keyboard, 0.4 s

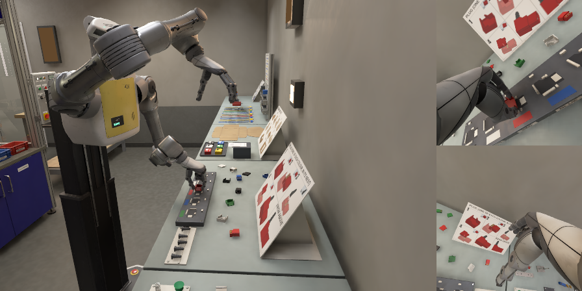R -12 141 1013, 0 100 0, 95 0 -32, 104, tips 9 -10 133, 25 112 135, 7 113 135, -11 113 131. L -108 577 1218, 4 99 12, -100 4 7, 13, tips 15 -29 134, 17 -70 136, 7 -48 68, -11 -47 60. Base. Camera 1475, -1 30 95, 100 3 0

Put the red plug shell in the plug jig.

L> f8 x13
